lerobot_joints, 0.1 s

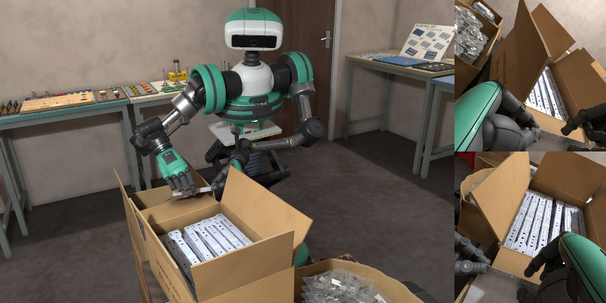R joints -4 53 38 112 76 -80 8, 444 -434 938, 4 31 -95, 100 -3 3, 7, tips 15 31 124, 16 62 126, 6 44 74, -10 40 66, -22 39 60. L joints 57 -11 -82 81 -18 -47 154, 446 -361 923, 15 -97 -21, -98 -18 11, 0, tips 15 -43 124, 17 -52 126, 7 -45 63, -10 -43 56, -22 -42 51. Torso joints 211. Base. Camera 1391 -742 1483, -83 38 -40, 44 90 -5
{"right_j1.pos": -4.1, "right_j2.pos": 52.9, "right_j3.pos": 38.4, "right_j4.pos": 112.4, "right_j5.pos": 75.5, "right_j6.pos": -80.2, "right_j7.pos": 7.7, "right_grip.pos": 7, "right_thumb_x.pos": 15.0, "right_thumb_y.pos": 31.2, "right_thumb_z.pos": 124.0, "right_index_x.pos": 15.6, "right_index_y.pos": 62.4, "right_index_z.pos": 126.0, "right_middle_x.pos": 6.4, "right_middle_y.pos": 43.7, "right_middle_z.pos": 74.5, "right_ring_x.pos": -10.0, "right_ring_y.pos": 40.1, "right_ring_z.pos": 66.5, "right_little_x.pos": -21.5, "right_little_y.pos": 39.0, "right_little_z.pos": 59.8, "left_j1.pos": 56.9, "left_j2.pos": -10.8, "left_j3.pos": -81.6, "left_j4.pos": 81.1, "left_j5.pos": -17.8, "left_j6.pos": -47.1, "left_j7.pos": 153.9, "left_grip.pos": 0, "left_thumb_x.pos": 15.3, "left_thumb_y.pos": -43.1, "left_thumb_z.pos": 123.9, "left_index_x.pos": 16.8, "left_index_y.pos": -52.0, "left_index_z.pos": 125.7, "left_middle_x.pos": 6.6, "left_middle_y.pos": -44.8, "left_middle_z.pos": 62.9, "left_ring_x.pos": -10.4, "left_ring_y.pos": -42.8, "left_ring_z.pos": 55.7, "left_little_x.pos": -22.1, "left_little_y.pos": -41.6, "left_little_z.pos": 50.7, "t1.pos": 211.4, "forward.pos": 0.0, "left.pos": 0.0, "turn_left.pos": 0.0}

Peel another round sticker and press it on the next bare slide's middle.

{"right_j1.pos": -4.0, "right_j2.pos": 52.9, "right_j3.pos": 38.4, "right_j4.pos": 112.3, "right_j5.pos": 75.5, "right_j6.pos": -80.3, "right_j7.pos": 7.7, "right_grip.pos": 0, "right_thumb_x.pos": 15.0, "right_thumb_y.pos": 35.1, "right_thumb_z.pos": 124.0, "right_index_x.pos": 15.6, "right_index_y.pos": 55.5, "right_index_z.pos": 125.0, "right_middle_x.pos": 6.3, "right_middle_y.pos": 43.7, "right_middle_z.pos": 73.9, "right_ring_x.pos": -10.1, "right_ring_y.pos": 40.2, "right_ring_z.pos": 65.9, "right_little_x.pos": -21.3, "right_little_y.pos": 39.0, "right_little_z.pos": 59.9, "left_j1.pos": 56.9, "left_j2.pos": -10.8, "left_j3.pos": -81.6, "left_j4.pos": 81.1, "left_j5.pos": -17.8, "left_j6.pos": -47.1, "left_j7.pos": 153.9, "left_grip.pos": 0, "left_thumb_x.pos": 17.5, "left_thumb_y.pos": -67.1, "left_thumb_z.pos": 112.9, "left_index_x.pos": 21.5, "left_index_y.pos": -25.8, "left_index_z.pos": 112.5, "left_middle_x.pos": 6.6, "left_middle_y.pos": -44.8, "left_middle_z.pos": 62.9, "left_ring_x.pos": -10.7, "left_ring_y.pos": -42.2, "left_ring_z.pos": 56.2, "left_little_x.pos": -21.5, "left_little_y.pos": -41.7, "left_little_z.pos": 51.5, "t1.pos": 211.4, "forward.pos": 0.0, "left.pos": 0.1, "turn_left.pos": 0.0}
